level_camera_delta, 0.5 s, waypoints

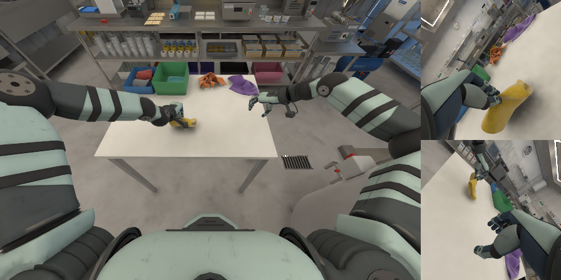R 208 448 453, -15 98 9, -84 -18 52, 50, tips 13 8 104, 18 70 105, 3 71 105, -11 71 102. L -141 501 475, 4 96 27, -16 27 -95, 1, tips 12 -28 106, 18 -41 105, 4 -42 105, -10 -39 102. Base. Head 0 56. Camera 1412, 0 83 56, 100 0 0

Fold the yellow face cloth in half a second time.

R500500500500500500500t500499500i500501500m501500500r500500499 L502489514495498501499t503475490i498512495m500505497r499500500 B500500500
